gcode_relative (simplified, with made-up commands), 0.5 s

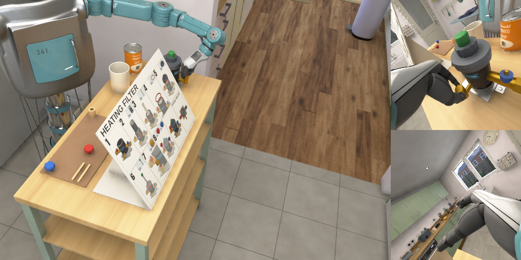R 416 -379 525, 66 75 -6, 75 -65 14, 96, tips 15 -12 123, 21 106 124, 4 106 125. L 442 473 80, -22 -5 -97, -19 98 -1, 10, tips 16 -27 124, 16 -62 125, 6 -44 69. Base. Camera 1568 -367 1126, -55 45 -70, 57 82 8

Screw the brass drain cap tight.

T2 G91 G1 X0.6 Y2.1 Z1.3 A0.5 B0.1 C43.5 S17.0
T2 M100 (thumb) 0.1 11.6 2.3
T2 M100 (index) 0.0 -11.4 2.0
